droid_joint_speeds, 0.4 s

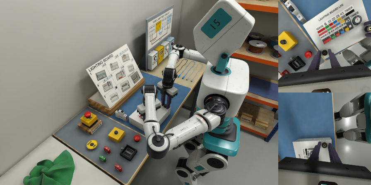R joints 92 7 -87 106 -87 92 -148, 332 41 77, 0 0 -100, -92 40 0, 33. L joints 83 58 -77 123 -89 97 31, 374 233 78, 0 0 -100, -56 -83 0, 33. Torso joints 339. Base. Camera 111 895 926, 33 -69 -65, -91 -42 -2

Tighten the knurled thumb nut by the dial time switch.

[0.00, 0.01, 0.00, 0.02, -0.02, -0.01, -0.03, 0.87, 0.03, 0.01, -0.04, 0.00, 0.01, -0.02, 2.06, 0.74, 0.000, 0.000, 0.000, 0.000]
